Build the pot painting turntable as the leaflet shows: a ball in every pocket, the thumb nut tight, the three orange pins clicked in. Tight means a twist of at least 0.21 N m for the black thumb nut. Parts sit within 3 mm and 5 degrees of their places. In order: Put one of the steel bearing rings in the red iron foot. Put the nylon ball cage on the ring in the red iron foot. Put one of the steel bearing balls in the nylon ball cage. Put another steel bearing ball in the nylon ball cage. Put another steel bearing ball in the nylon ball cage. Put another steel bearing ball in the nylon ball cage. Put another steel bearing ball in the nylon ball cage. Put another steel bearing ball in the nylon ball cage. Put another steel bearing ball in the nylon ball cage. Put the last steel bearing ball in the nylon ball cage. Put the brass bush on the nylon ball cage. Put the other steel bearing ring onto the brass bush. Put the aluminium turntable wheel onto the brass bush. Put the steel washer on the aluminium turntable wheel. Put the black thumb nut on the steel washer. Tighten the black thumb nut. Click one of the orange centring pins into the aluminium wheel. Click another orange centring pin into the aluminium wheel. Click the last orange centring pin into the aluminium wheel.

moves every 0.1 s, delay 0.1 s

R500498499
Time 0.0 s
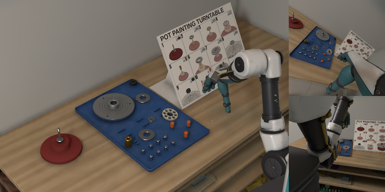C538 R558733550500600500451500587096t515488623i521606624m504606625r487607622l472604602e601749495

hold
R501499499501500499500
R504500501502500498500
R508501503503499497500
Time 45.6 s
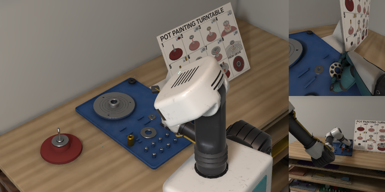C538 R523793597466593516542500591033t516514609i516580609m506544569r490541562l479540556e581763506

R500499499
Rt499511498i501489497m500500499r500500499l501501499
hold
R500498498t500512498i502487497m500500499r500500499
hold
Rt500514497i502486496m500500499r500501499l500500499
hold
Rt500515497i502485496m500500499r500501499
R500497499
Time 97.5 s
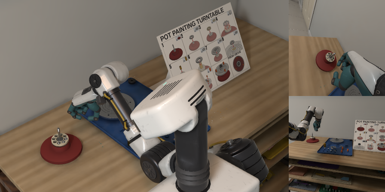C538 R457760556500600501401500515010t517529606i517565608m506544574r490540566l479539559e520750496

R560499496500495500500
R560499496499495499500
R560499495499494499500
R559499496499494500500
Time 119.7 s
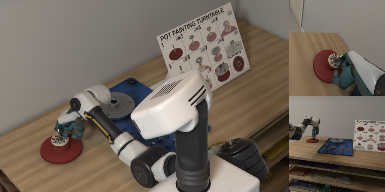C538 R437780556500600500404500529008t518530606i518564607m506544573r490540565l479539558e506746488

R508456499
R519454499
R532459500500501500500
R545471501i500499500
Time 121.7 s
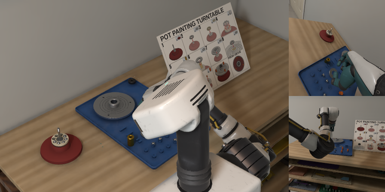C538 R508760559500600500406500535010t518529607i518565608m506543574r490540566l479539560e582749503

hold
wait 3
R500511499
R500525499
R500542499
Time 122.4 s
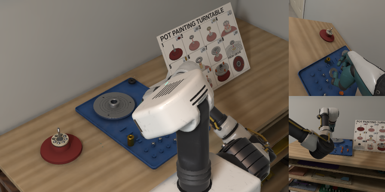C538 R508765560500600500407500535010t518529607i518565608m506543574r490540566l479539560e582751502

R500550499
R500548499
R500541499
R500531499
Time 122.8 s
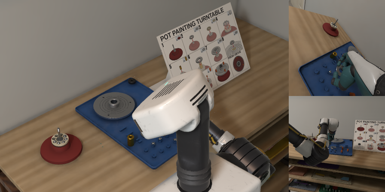C538 R508785560500600499406500535010t518529607i518565608m506543574r490540566l479539560e580758495

R500526499
R500519499
R500513498
R500506499
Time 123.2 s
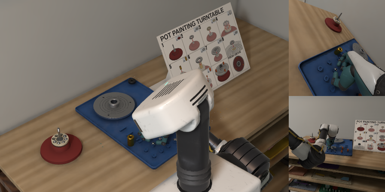C538 R509792560500600499406500535010t518529607i518565608m506543574r490540566l479539560e579761491

R500501499
hold
hold
Rt500505500i501495500
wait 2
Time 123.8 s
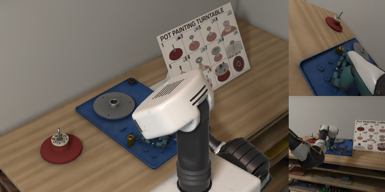C538 R509793560500600500406500535005t518532607i518561608m506543574r490540566l479539560e579761491

Ri500495500
Ri500495500
Rt500498500i500495500
Rt500499499i500499499l500500499
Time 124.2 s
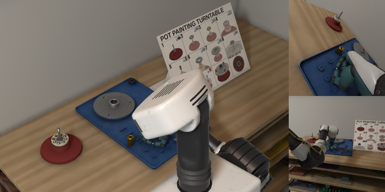C538 R508793560500600500406500535002t518534607i518558608m506543574r490540566l479539560e579761491

R500499499t500502498i501497498m500500497r500500497l500500497
hold
Rt500504499i501496498m500500497
Rm500500497r500500497l501501498
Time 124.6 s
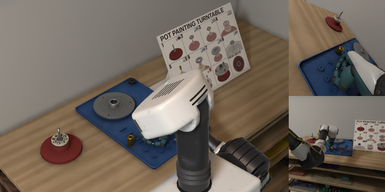C538 R508793560500600500406500535002t518534606i519558608m506544572r490540564l478539557e578761491

Rm500500497l501501498
Rm500500497r500500497l501501498
R500496498m500500497r500500497l500500498
R500487498m500500497l500500498
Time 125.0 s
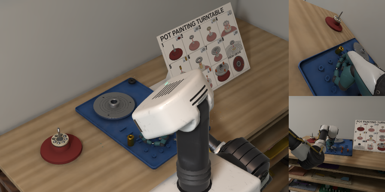C538 R508793560500600500406500535001t517535606i519558608m506544568r491540560l479540555e579761491

R500475499
R498461500i500496498m500501499r499501499l500501499
R495453499
R485450499
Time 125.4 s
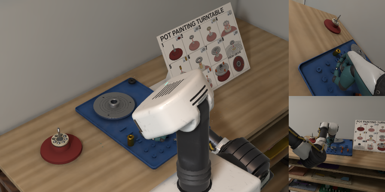C538 R508783560500600500406500535001t517534606i518557608m506544566r490541559l479541553e580758495

R473454499500501500500
R459467499
R449481499
R443491499
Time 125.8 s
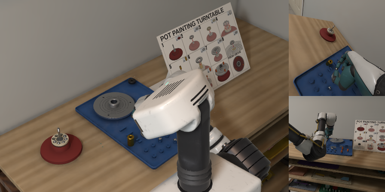C538 R494768560500600500407500536001t517534606i519557608m506544565r490541558l478541553e558759499

R442495498
R443497498
R444498498501501500500
R444498499
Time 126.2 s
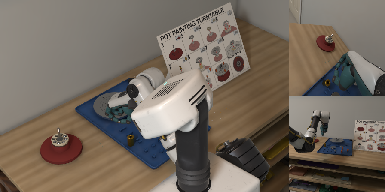C538 R471767560500600499407500537001t517534606i519557608m506544565r490541558l478541553e530757495

R444499499
R443498499
R444498499
R445498499
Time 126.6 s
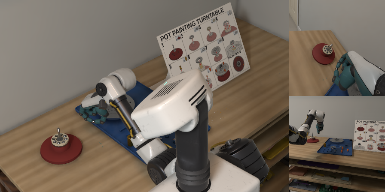C538 R452767560500600499407501537001t517534606i519557608m506544565r490541558l478541553e512748492

R448499499501501500500
R458499499
R470498500
R485498500
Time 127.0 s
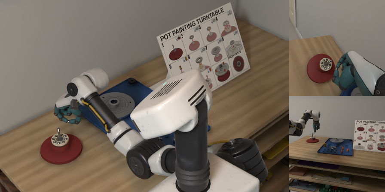C538 R433767560501600499407501537001t517534606i519557608m506544565r490541558l478541553e501736491

hold
Rt501504498i501497499r500501499
hold
hold
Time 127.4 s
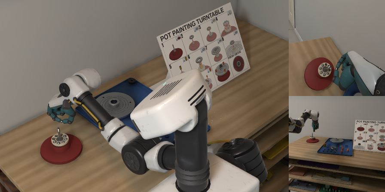C538 R431767560500600500407500537001t518534606i519557608m506545565r490541558l478541553e500735491

hold
hold
hold
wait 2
R497503500500495500500
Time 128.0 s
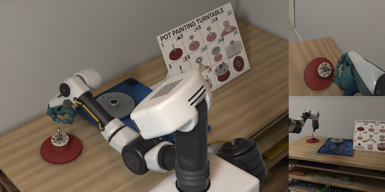C538 R431767560500600500407500537001t518535606i519557608m506545566r490542558l478541553e501735491

R494507502500490500500
R492512504501487500500
R492516503501488500500
R495522501
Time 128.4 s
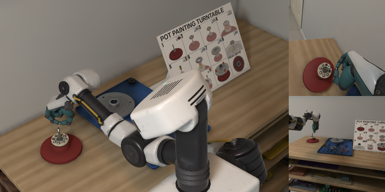C538 R428772561501600500403501523001t518535606i519557608m506545566r490542558l478541553e500728495

R499525499500497501500
R501524498
R501518499
R500508498
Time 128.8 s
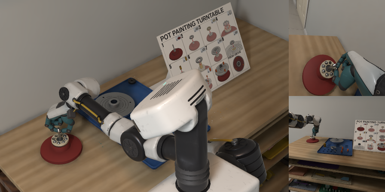C538 R427781562500600500402500521001t518535606i519557608m506545566r490542558l478541553e500726496

R501501498
hold
hold
hold
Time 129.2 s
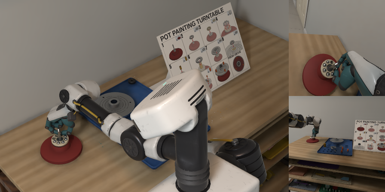C538 R427782562500600500402500521001t518535606i519557608m506545566r490542558l478541553e500726496

hold
hold
hold
R501498497
hold
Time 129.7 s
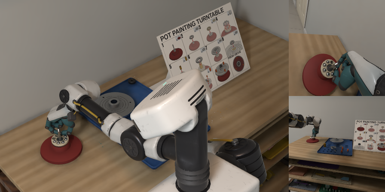C538 R427782562500600500402500521001t518535606i519557608m506545566r490542558l478541553e500727496

hold
hold
hold
hold
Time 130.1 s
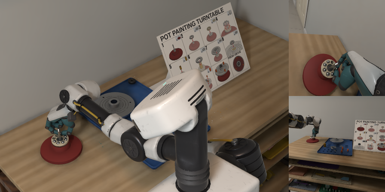C538 R427782562500600500402500521001t518535606i519557608m506545566r490542558l478541553e500727496

Rt501502499i500497499
Rt500501500i500499500
Rt500499500i500501500
Rt500496502i500504500
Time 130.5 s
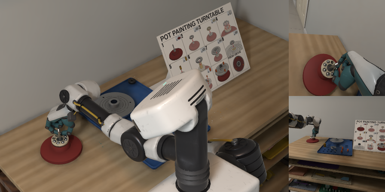C538 R427782562500600500402500521001t518534606i519557608m506545566r490542558l478541553e500727496

Rt500494501i500507499r500500501
Rt500493500i499508499m500499504r500499504l500499502
Rt500495500i499505500m500500506
Rt500498500i499501500m500499507r500500504l501498503
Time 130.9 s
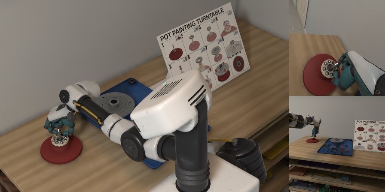C538 R427782562500600500402500521011t518528606i518565608m506544568r490541560l478541554e500727496

Rt500501500r500501503l501499503
Rm500500503r500500502l501499503
R502498498t500502500r500500502
R506498497l500500502
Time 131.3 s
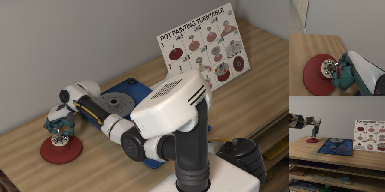C538 R427782562500600500402500521011t518528606i518565608m506544573r490541564l479539558e500727496

R511498496r500500502
R514498495r500499501
R515498494r500499501
R514498494
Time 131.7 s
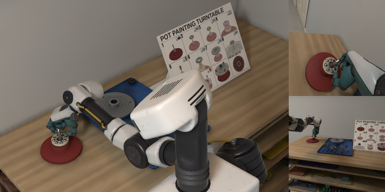C538 R432782560500600500402500521010t518529607i518565608m506544574r490540566l479539559e503736494

R512495495
R508485496
R505471498
R509456499
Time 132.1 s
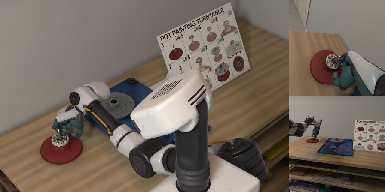C538 R435779559499600500402499521010t518529607i518565608m506544574r490540566l479539559e506740493

R518450500500499499500
R534456501500494499500
R547468502500489500500
R557483504499487500500
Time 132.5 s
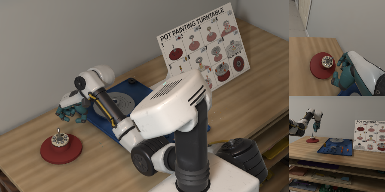C538 R444763560500600501401500516010t518529607i518565608m506544574r490540566l479539559e511741497

R561493504499487500500
R562498503499487499500
R561499503499487499500
R561499503499487500500
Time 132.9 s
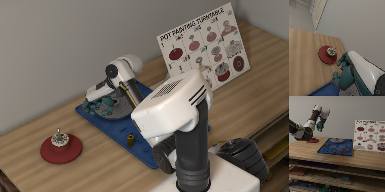C538 R468760562500600501400500499010t518529607i518565608m506544574r490540566l479539559e529747504

R562499503499488500500
R563499503500488500500
R562499503500488500500
R560499503499488500500
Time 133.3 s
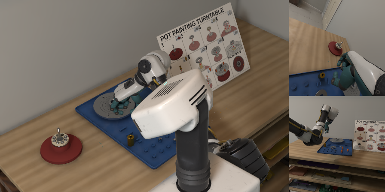C538 R492760563500600501401500483010t518529607i518565608m506544574r490540566l479539559e553747510

R556499503499489500500
R546498503499491500500
R533498502499493500500
R518498500
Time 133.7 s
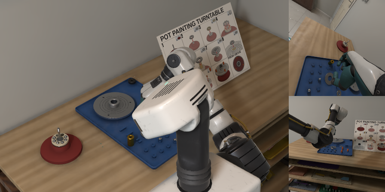C538 R512760565500600500405500470010t518529607i518565608m506544574r490540566l479539559e571742512

hold
hold
hold
hold
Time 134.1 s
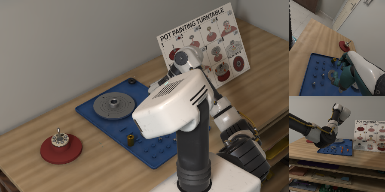C538 R515760565500600500405500468010t518529607i518565608m506544574r490540566l479539559e572741512

hold
R499499499
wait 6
R500498499
hold
R500500499
R500510499
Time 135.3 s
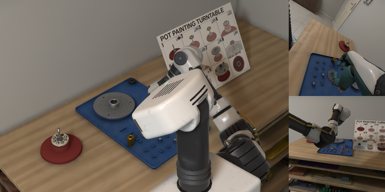C538 R514760566500600500405500468010t518529607i518565608m506544574r490540566l479539559e572741512

R500524499
R500540499
R500549499
R500548498
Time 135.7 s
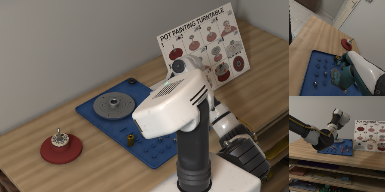C538 R514774566500600499405500468010t518529607i518565608m506544574r490540566l479539559e571746509

R500540499501500500500
R500531499
R500525499
R500518498
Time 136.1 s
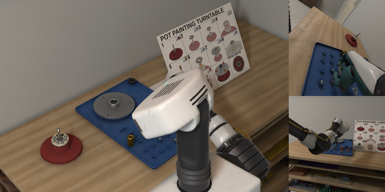C538 R514789566500600500405500467010t518529607i518565608m506544574r490540566l479539559e569751506

R500512499
R500506498
hold
hold
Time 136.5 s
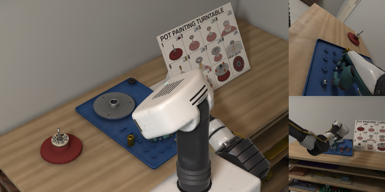C538 R514793566500600500405500468010t518529607i518565608m506544574r490540566l479539559e569752505

hold
R500498499
Rt500505500i501495500
hold
Ri500495500
Ri500495500
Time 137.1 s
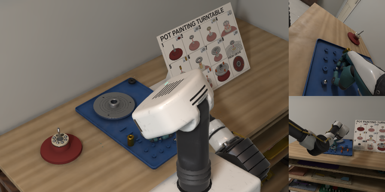C538 R514793566500600500405500468004t518533607i519561608m506544574r490540566l479539559e569752505

Rt500501500i500495500
Rt500502500i500497500
Rt500499499i500499499
Rt500501498i501497498m500500497r500500498l500500498
